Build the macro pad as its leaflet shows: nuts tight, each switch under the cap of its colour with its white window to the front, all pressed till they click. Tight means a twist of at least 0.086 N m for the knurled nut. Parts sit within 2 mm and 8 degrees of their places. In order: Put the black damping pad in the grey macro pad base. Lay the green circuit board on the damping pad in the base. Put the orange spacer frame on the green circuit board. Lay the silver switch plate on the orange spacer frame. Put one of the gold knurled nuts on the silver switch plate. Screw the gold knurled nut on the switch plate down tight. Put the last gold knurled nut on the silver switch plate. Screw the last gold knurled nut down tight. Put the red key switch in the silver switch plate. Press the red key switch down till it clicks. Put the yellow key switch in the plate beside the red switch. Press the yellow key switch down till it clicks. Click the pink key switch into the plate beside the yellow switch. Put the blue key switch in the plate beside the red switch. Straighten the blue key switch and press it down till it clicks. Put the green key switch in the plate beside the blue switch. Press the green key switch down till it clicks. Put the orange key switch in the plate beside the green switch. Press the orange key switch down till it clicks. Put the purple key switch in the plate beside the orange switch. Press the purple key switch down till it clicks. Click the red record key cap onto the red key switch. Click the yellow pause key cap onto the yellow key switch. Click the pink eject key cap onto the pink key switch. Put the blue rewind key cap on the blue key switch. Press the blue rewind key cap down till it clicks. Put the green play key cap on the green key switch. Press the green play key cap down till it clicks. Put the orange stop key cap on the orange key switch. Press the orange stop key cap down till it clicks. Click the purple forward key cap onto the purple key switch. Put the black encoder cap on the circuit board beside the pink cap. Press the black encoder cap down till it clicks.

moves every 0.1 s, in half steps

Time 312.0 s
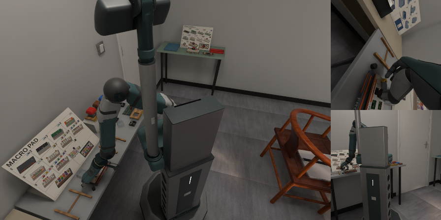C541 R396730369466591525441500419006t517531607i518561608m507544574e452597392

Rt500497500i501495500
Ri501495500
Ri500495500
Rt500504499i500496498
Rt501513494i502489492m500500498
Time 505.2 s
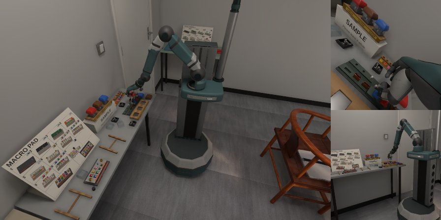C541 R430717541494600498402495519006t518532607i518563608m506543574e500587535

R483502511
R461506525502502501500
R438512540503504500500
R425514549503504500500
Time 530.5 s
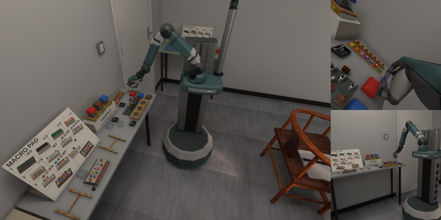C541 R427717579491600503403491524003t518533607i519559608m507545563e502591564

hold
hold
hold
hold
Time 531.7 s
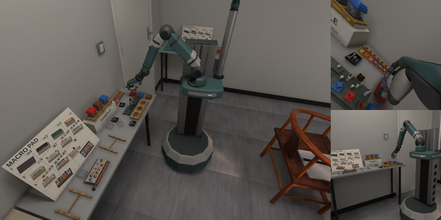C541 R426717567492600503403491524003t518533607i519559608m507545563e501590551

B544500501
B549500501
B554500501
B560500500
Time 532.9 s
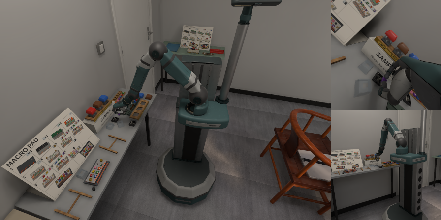C541 R414717484492600503403491523003t518533607i519559608m507545563e490590473

Rt502509495i500493496 B577500501
B577500501
B576500501
B574500501
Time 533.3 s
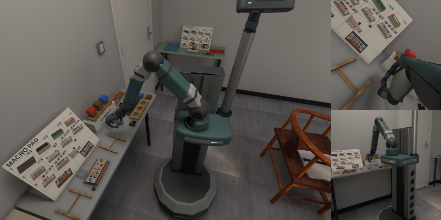C541 R409717453492600503403491523003t519533607i518559608m507545563e485590442

B572500501
B569500501
B565500501
B562500501
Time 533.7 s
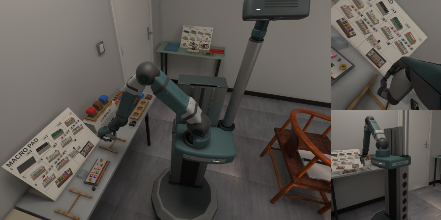C541 R406717428492600503403491523003t519533607i518559608m507545563e481590413

B558500501
B554500501
B549500500
B543500500
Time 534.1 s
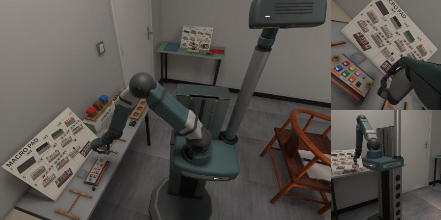C541 R402717403492600503403491523003t519533607i518559608m507545563e478590390

B537500500
B532500501
B526500501
B520500500
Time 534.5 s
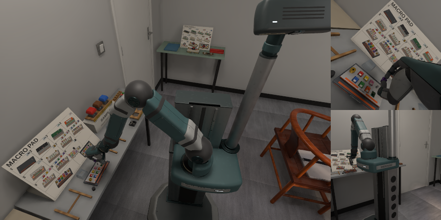C541 R400717390492600503403491522003t519533607i518559608m507545563e476590377

B513500500
B507500500
hold
hold
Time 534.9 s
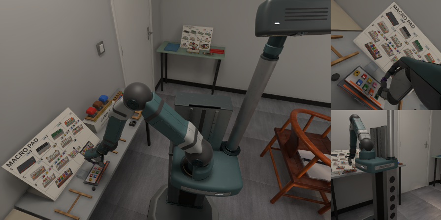C541 R400717387492600503403491522003t519533607i518559608m507545563e475590373

R502502501
R506510508505500507500
R513520516508500515500
R521534525512500520500
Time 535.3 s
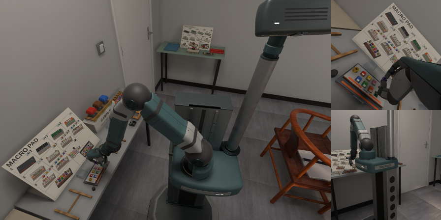C541 R402720390485599506404484522003t519533607i518559608m507545563e474592374

R524544528515500523500
R519548521511500517500
R509544511t499509496i501492496
R503528505503500503500i501496499m500501500
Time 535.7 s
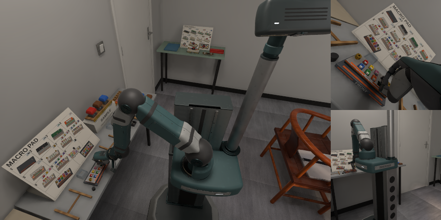C541 R404729393476596512406473520000t519540603i519553605m507545563e468600378

Rt498498503i500499503m500499512
Rt499499503i500499503
Rt499501502i500499502
Rt499498501i499503500m500500502
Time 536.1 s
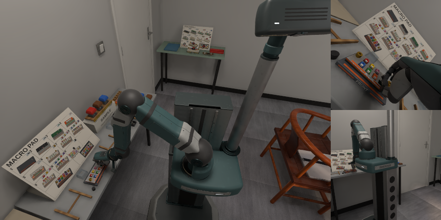C541 R404729394475596513406473520000t518539606i519552608m507543574e467601379

Rt499492501i498510500m500500501
hold
Rt500494500i499507500
hold
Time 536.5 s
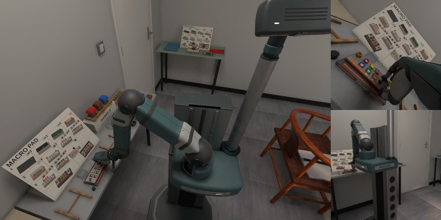C541 R404729394475596513406473520006t517532607i518562608m507543575e467601379

hold
hold
R500488500
R500474503
R502466507498502493500
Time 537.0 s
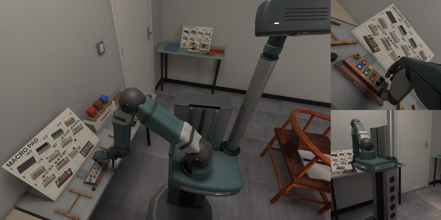C541 R405726394476596513406473520006t518531606i518562608m507543575e469599378

R501464511496502486500
R502466517495502481500
R503468518494502479500
R503472515494504482500
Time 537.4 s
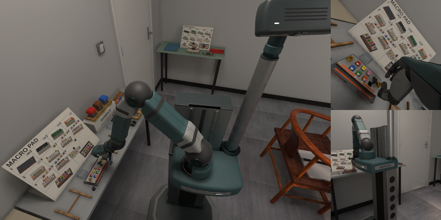C541 R406719397489599510404487523006t518531606i518562608m507543575e475592378

R501476514494502485500
R501486508498502490500
R501494506
hold
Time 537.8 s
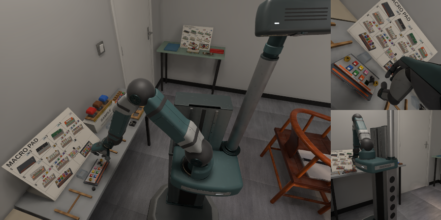C541 R406717399494600508403493524006t518531606i518562608m507543575e478589378

hold
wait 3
B499500500
B495500500
B487500500
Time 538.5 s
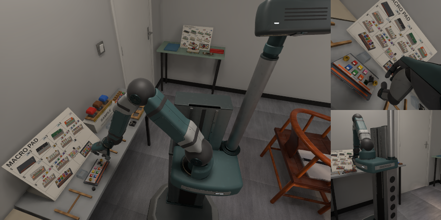C541 R406717400494600508403493524006t518531606i518562608m507543575e478589379

B477500500
B469500500
B461500499
B454500499
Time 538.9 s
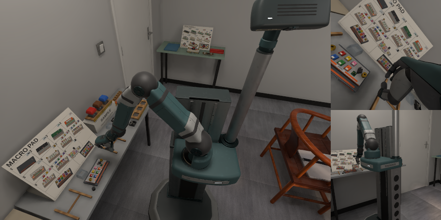C541 R408717411494600508403493524006t518531606i518562608m507543575e479589390

B447500499
B441500499
B436500499
B432500500
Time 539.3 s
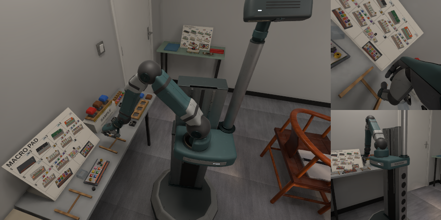C541 R411717435494600508403493524006t518531606i518562608m507543575e483589414

B429500500
B427500499
B425500499
B425500499
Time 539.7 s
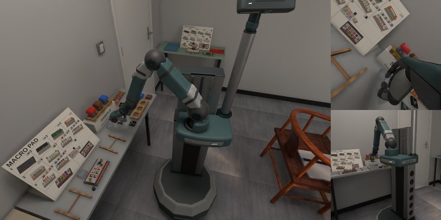C541 R416717469494600508403493525006t518531606i518562608m507543575e487589444

B426500499
B429500499
B432500499
B437500499
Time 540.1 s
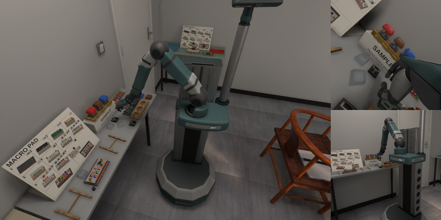C541 R420717498494600508403493525006t518531606i518562608m507543575e491589473

B442500499
B448500500
B455500500
B463500500
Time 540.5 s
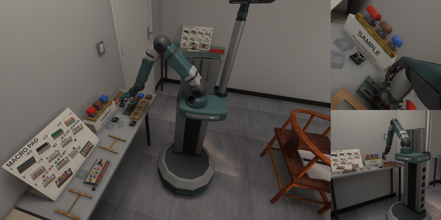C541 R423717517494600508403493525006t518531606i518562608m507543575e494589495

B471500499
B479500500
B488500500
hold
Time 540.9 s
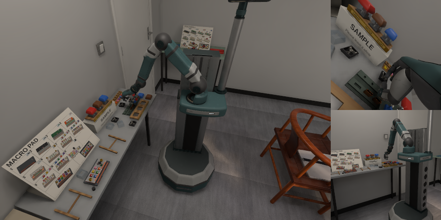C541 R424717526494600508403493525006t518531606i518562608m507543575e496589505

hold
hold
hold
R493500481497498500500t500498500i500502500
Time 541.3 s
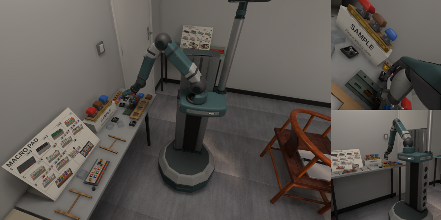C541 R424717526494600508403493525006t518531606i518562608m507543575e496589505

R482502459494498501500
R471504434492496504500
R464504418489494504500
R459504406487494503500
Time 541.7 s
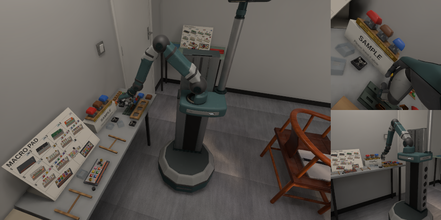C541 R418718512493600501403492522009t518530606i518564608m507543575e493590500

R458504400487494503500
R458506397487494503500
R458504397486494501500
R462506395486496501500
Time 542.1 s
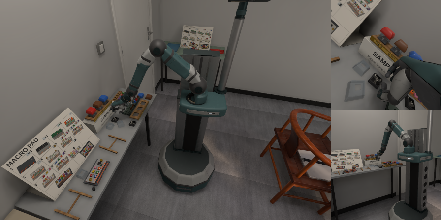C541 R409719491492599492402494519009t518530606i518564608m507543575e489593491

R466504394486496501500
R470504392486496501500
R475504390486494501500
R480504390487494500500
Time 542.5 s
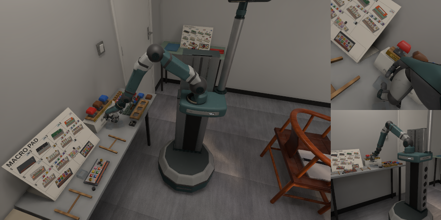C541 R403720469492598482401495516009t518530606i518564608m507543575e486597482

R485504391487496500500
R486504389486496498500
R490506390486496498500
R496504390488494498500
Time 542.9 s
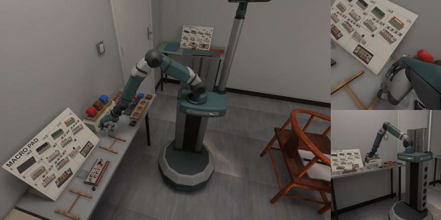C541 R401720449494596474401497514009t518530606i518564608m507543575e484600472

R501504389488494498500
R503504390488496498500
R504504389487496497500
R506506390488496495500
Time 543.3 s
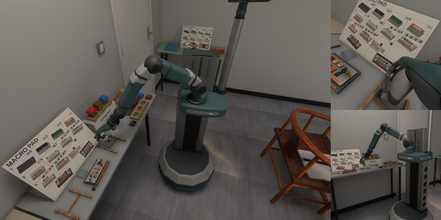C541 R401721424497594465400501510009t518530606i518564608m507543575e484604463

R506504390490496497500
R506504396490496497500
R504502404490496497500
R505504426493498496500
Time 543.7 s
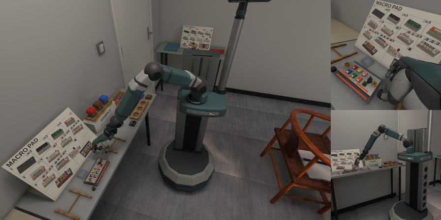C541 R402722403501591459400504507009t518530606i518564608m507543575e484609454

R504502446494498498500
R503500471
hold
hold
hold
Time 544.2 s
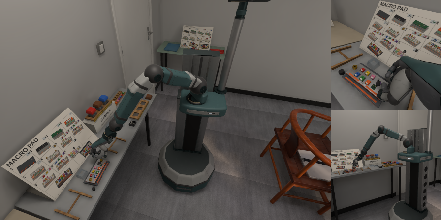C541 R403722398502590457400505506009t518530606i518564608m507543575e485611450

hold
R500500500
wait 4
R499500502
hold
hold
hold
R500506497498504496500
R497514495499506492500
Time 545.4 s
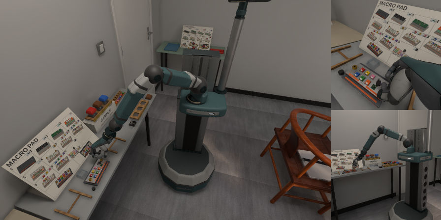C541 R402723398503590457400506507009t518530606i518564608m507543575e484612450

R495518493499506489500
R496518492500506487500
R496518492499506489500
R498520493501506490500
